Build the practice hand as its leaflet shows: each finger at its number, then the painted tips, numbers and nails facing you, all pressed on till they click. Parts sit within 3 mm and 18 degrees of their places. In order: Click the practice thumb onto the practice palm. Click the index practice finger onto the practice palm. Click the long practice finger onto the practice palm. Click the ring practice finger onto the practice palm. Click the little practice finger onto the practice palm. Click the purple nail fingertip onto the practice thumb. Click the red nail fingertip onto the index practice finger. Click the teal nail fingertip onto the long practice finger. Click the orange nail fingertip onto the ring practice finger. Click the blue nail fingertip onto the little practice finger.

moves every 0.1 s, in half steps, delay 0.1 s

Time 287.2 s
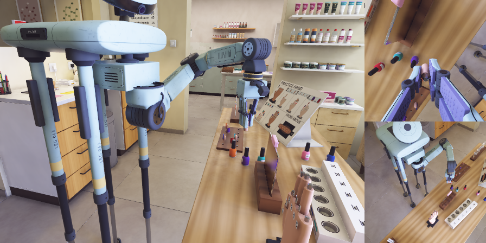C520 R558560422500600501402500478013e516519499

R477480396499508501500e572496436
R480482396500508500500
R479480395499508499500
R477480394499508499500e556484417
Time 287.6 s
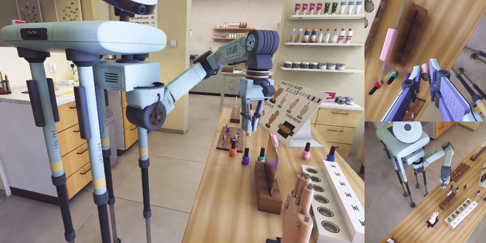C520 R553556400500600501401500484013e529514484

R480482394497508500500e562500412
R483484397499506501500e551492409
R480482394500506500500e548496400
R482482395499508499500e542504397
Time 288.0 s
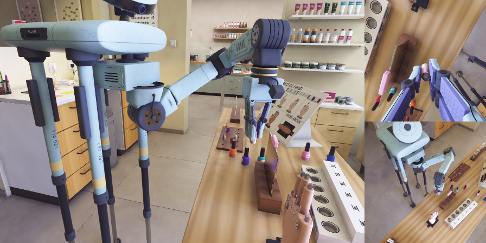C520 R549552377500600501401500489013e541513464

R483484394499508499500e531498397
R486484397499508499500
R486484391499508499500
R492488391497508500500
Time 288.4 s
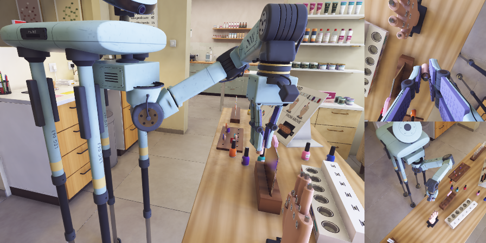C520 R546548354500600501400500495013e546511440

R501492393497508500500
R514498394499508499500
R534512406499506499500
R549522419499506499500
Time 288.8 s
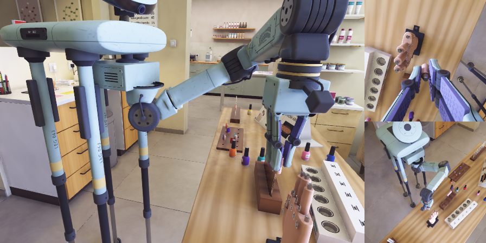C520 R549548332499600501400499501013e545512418

R553526446499506499500
R544522471497504497500
R526514489
hold
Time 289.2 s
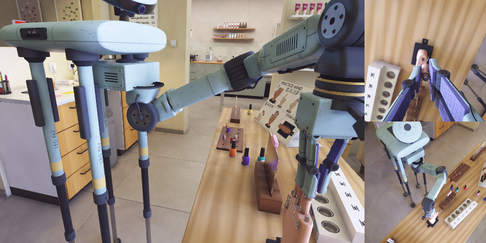C520 R558552324500600500400500504013e546516410

R504500501
hold
R501502501
R500518500
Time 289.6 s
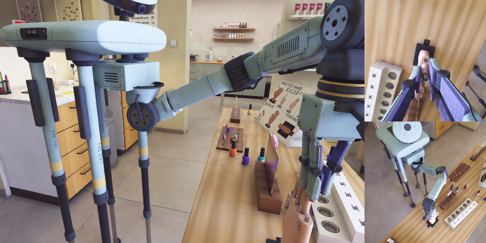C520 R558552324500600500400500504013e546516410

R501534499
R503540500
R501538501
R500526500
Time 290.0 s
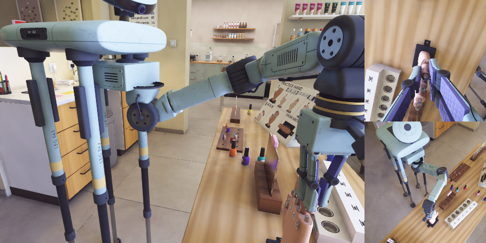C520 R558560324500600500400500504013e548519411

R500518500
R500510500
hold
R500500500500502500500
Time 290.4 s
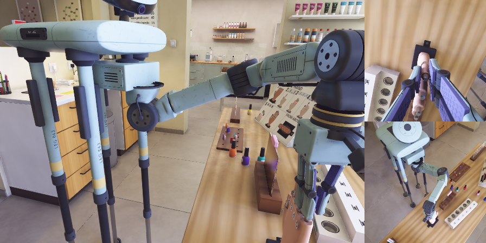C520 R558562324500600500400500504013e548520411

hold
hold
R500508500
R500516500
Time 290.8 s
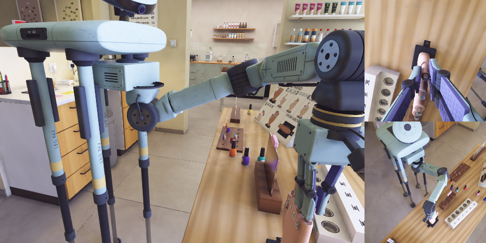C520 R558563324500600500400500504013e548520412

R500520500
R500520500
R500522500
hold
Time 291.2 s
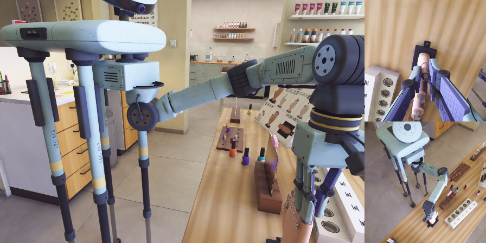C520 R558564324501600499400501504013e549521412

hold
R501508501
R501498501
R500496500
R500494500
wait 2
R500494500500500500513
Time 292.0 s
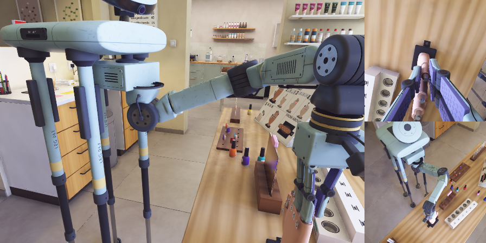C520 R558564324500600500400500504013e549521412

hold
hold
R500502500
hold
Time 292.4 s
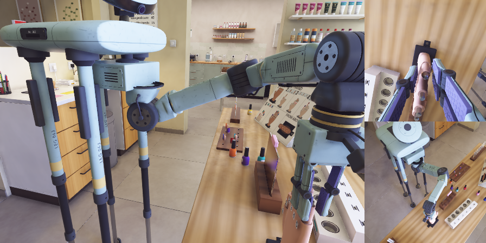C520 R558563324500600500400500504026e548520412

hold
R500488500
R500466500
R500444500
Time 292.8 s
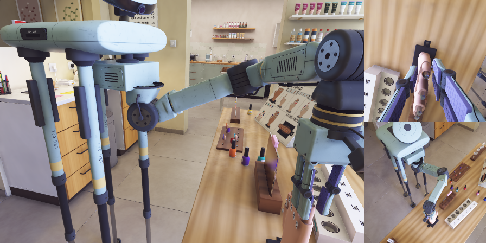C520 R558560324500600500400500505026e548519411

R500430500
R498424513500494500500
R498422538500484500500
R498436566500478500500
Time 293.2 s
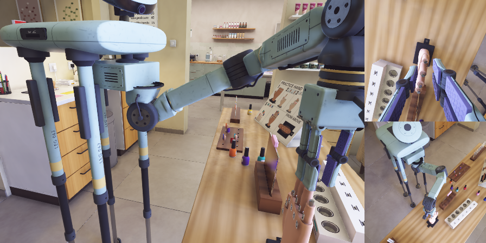C520 R558544327500600499400500499026e544512412

R497464592501476499500
R497492606501474501500
R496508610501474501500e517516606
R496518610501476501500e516528608
